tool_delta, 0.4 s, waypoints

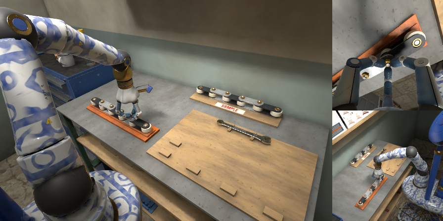R -180 479 649, 0 100 1, -26 1 -97, 12, tips 0 -14 132, 13 8 132, -11 7 132. Base. Camera 542, -4 58 82, 100 7 0

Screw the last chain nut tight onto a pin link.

R500500500500500471511t500494500i506504500m493504500 B500500500
